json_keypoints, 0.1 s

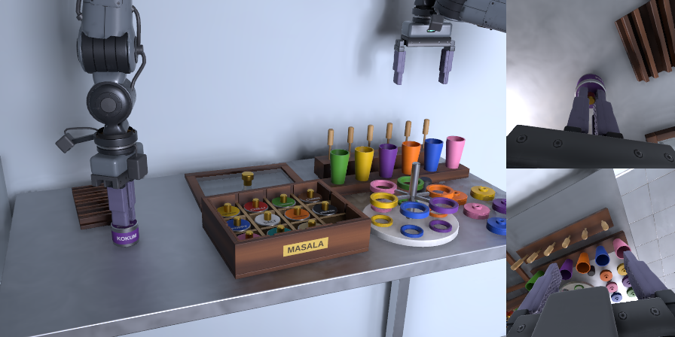R 377 -5 217, 0 0 -100, 0 -100 0, 94. L 70 622 52, 0 0 -100, 93 -36 0, 12. Base. Camera -786 469 479, 92 -8 -37, -8 -100 0
{"right": {"points": [377.0, -5.2, 336.8, 377.0, 51.8, 216.8, 377.0, -62.2, 216.8]}, "left": {"points": [70.5, 622.4, 172.0, 85.2, 616.4, 52.1, 55.8, 627.8, 52.0]}, "base": [0.0, 0.0, 0.000]}

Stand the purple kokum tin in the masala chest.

{"right": {"points": [377.0, -5.0, 337.0, 377.0, 52.0, 217.0, 377.0, -62.0, 217.0]}, "left": {"points": [70.4, 620.8, 206.3, 79.6, 617.0, 86.3, 60.9, 624.3, 86.3]}, "base": [-0.2, -0.1, 0.000]}
